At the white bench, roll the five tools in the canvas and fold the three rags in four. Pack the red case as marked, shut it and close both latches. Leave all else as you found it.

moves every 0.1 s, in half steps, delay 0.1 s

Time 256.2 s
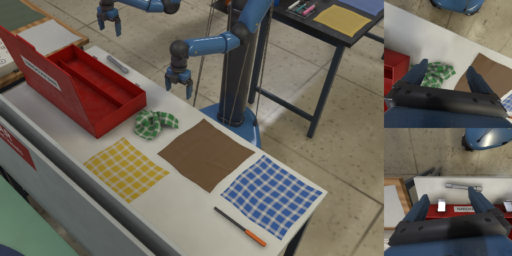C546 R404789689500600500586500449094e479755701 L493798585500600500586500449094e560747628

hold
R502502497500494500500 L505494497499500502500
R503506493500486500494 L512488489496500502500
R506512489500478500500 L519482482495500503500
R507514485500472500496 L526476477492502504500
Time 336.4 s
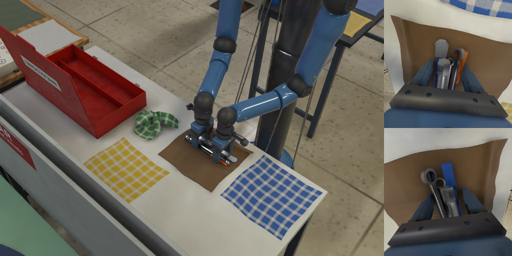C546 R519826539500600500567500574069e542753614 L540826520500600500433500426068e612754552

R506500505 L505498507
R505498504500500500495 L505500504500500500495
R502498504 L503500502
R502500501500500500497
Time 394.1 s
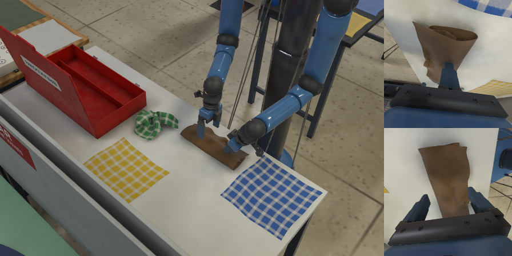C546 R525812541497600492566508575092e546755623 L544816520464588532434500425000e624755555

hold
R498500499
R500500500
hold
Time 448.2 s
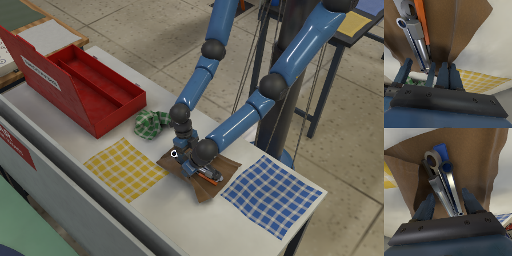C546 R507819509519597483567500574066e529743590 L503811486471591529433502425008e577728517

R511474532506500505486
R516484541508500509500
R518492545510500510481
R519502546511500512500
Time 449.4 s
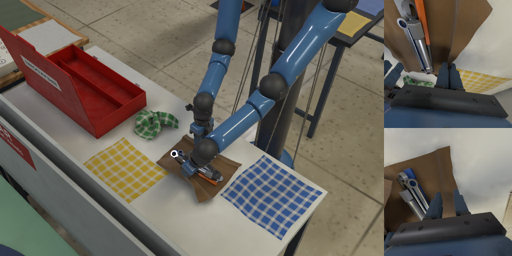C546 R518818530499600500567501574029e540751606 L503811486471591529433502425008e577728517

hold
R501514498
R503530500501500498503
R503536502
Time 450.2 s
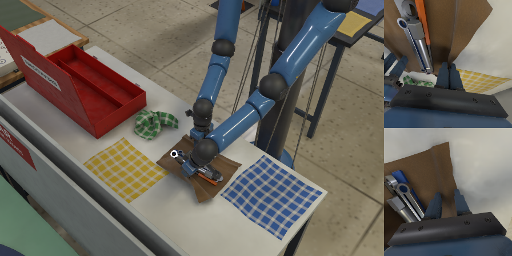C546 R518826530500600500567500574032e540751605 L503811486471591529433502425008e577728517

R500498500
hold
R500500500500500500509
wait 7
R500502500
R500506500
R500506500
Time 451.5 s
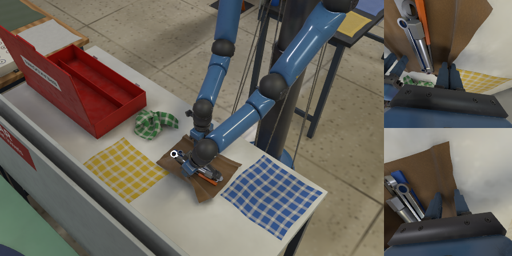C546 R518826530500600500567499574031e540751605 L503811486471591529433502425008e577728517

R500506500500500500494
hold
R498506499500500500490
R497506498
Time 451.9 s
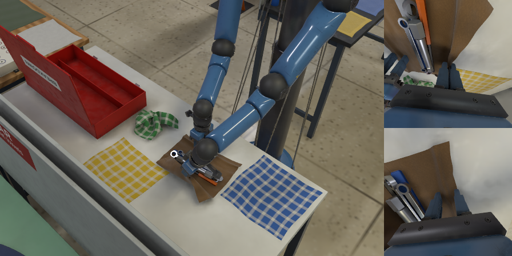C546 R518826530500600500567499574031e540751604 L503811487471591529433502425008e577728517

R496506499500500500495
R496506499
R497504498500500500495
R497504498
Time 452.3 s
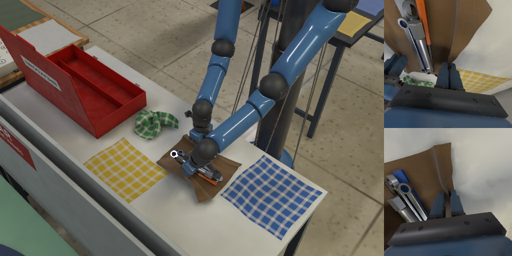C546 R517826529501600500567499574017e539751604 L503811486471591529433502425008e577728517

R496506499500500500496
R496506499
R497506500502500501497
R498506499
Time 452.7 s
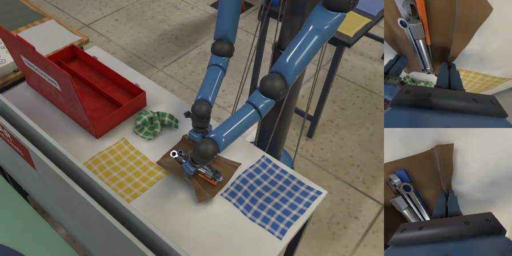C546 R516826528501600500567500574008e539750603 L503811486471591529433502425008e577728517

R498504499
R497504498
R497506498
hold
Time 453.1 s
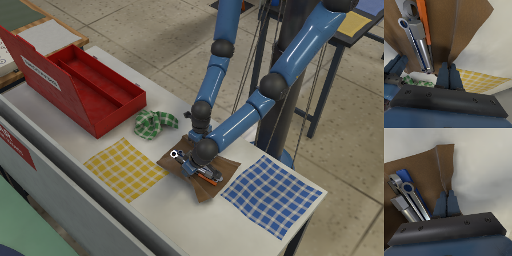C546 R516826528500600501567499575007e539750602 L503811486471591529433502425008e577728517

R499504502
hold
hold
R499504502494500498500 L502490504494500501500
R500502503487500497500 L504478508489500501500
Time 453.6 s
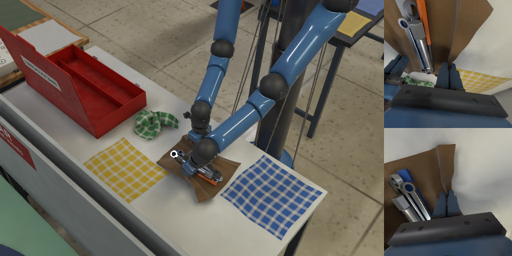C546 R516826527500600500567500575007e538750602 L503811486471591528433502425008e577728517

R499498504484500498500 L507468513486500499500
R499496504481498495500 L510460516481500498500
R500496503479498494500 L513462518480500499500
R502494501478498495500 L515466520482500501500
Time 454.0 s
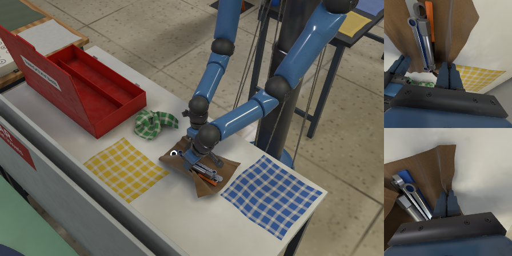C546 R516826528504599487566507575007e540752608 L505803489471594516433492426008e584737526

R500496500478498493500 L520474523483500505500
R500498500479498491500 L525480530485500506500
R500498500478498493500 L526482531487498507500
R500498500479498494500 L525484533487498507500
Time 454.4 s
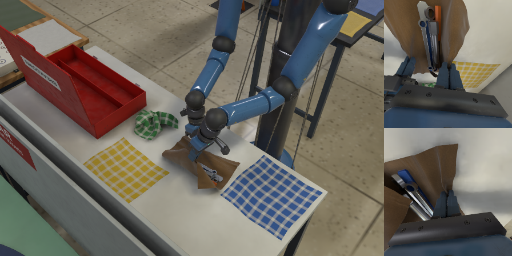C546 R516825528510595471566516574007e541754616 L509797495468595504434481427008e593746536

R500500503488498496500 L525494533484500508500
R500502503494500498500 L526504531485500509500
R500502500498500499500 L528510530486498512500
L528512530484498510500
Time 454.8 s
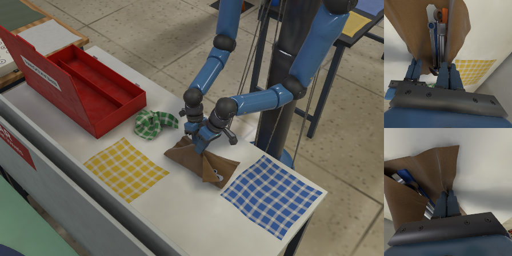C546 R516825528513592463566520573007e542754620 L515797502462592493437468430008e605751545

L526514531484500510500
L524516527486500512500
L523522523486500512500
L519530521486500512500
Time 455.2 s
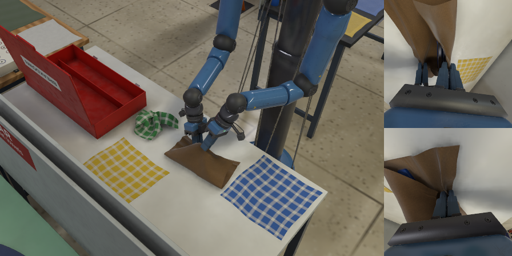C546 R516825528513592463565520573007e542754620 L521800508454587482440455434008e618754554

L517536521486500514500
L516536518487500513500
L514536514486500512500
L510540510487500510500
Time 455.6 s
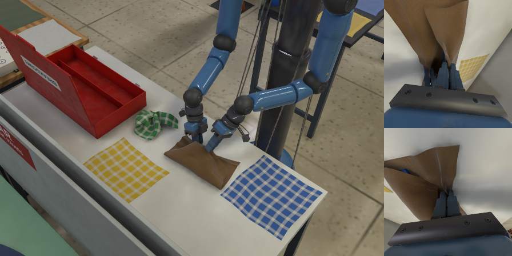C546 R516825528513592463565520573007e542754620 L525808512446580473445442439008e629755559

L503540505488500508500
L499538502491498508500
L498530499492498507500
L500522497493498505500
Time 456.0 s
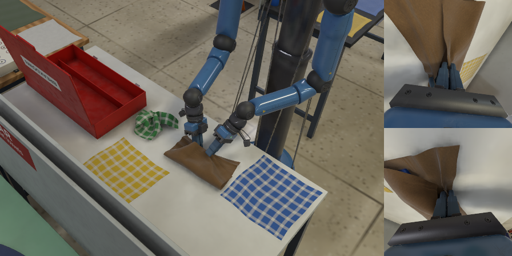C546 R516825528513592463565520573007e542754620 L526817513441573466450434444008e633755560

L500512500
hold
hold
L498502496498500499500
L495504493
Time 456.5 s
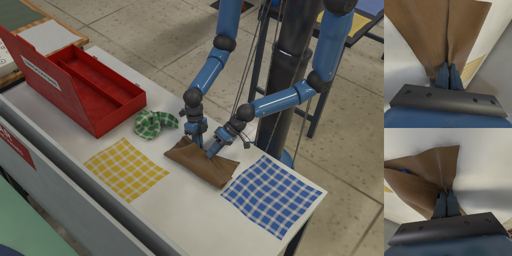C546 R516825528513592463565520573007e542754620 L526819513440572464451432445008e633755560

L492504491
L493506489
L493508489
L493506489
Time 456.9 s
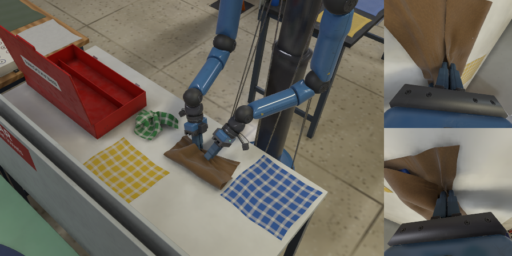C546 R516825528513592463565520573007e542754620 L524820511441572463451432446008e631755560

R500500503 L493508489
R502500504 L492508491
R503500505 L492508494
R505500509 L495506496
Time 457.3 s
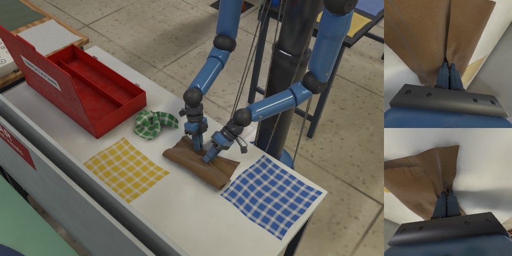C546 R516825528513592463565520573007e542754620 L523822509441572463451432446008e628755559

R507500511 L497502498
R508500512
R509500515
R510500516
